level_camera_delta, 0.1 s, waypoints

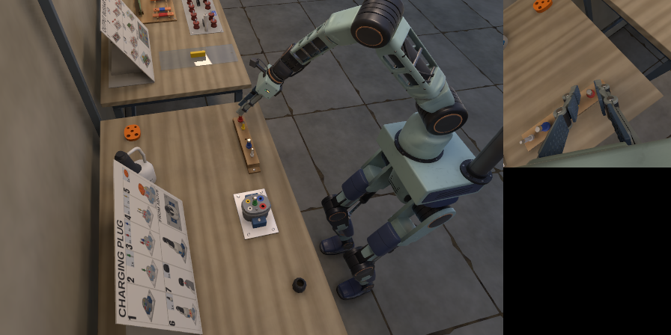R 5 884 963, -56 82 8, 15 0 99, 31. Base. Camera 999, 3 79 61, 100 -4 0

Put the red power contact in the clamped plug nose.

R500509501500499500500 B500500501
